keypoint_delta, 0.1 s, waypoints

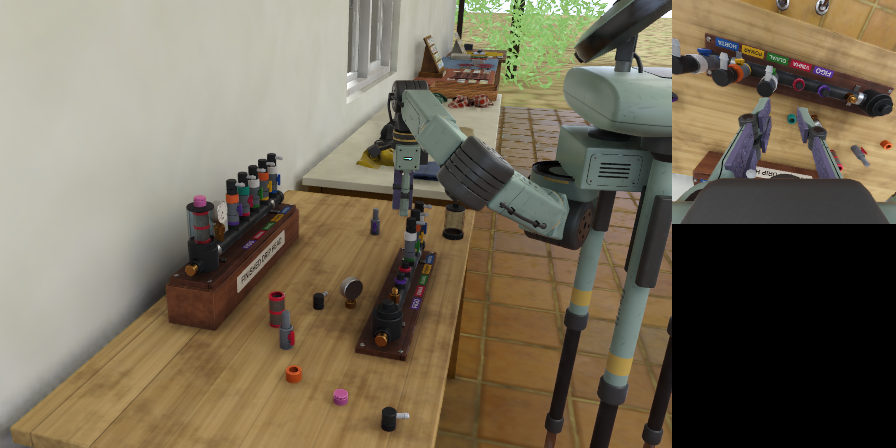R 162 448 1270, 0 100 1, -2 1 -100, 34. Base. Camera 1459, 1 36 93, 100 -2 0

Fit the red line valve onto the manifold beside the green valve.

R484500483496499496506499505 B500500500
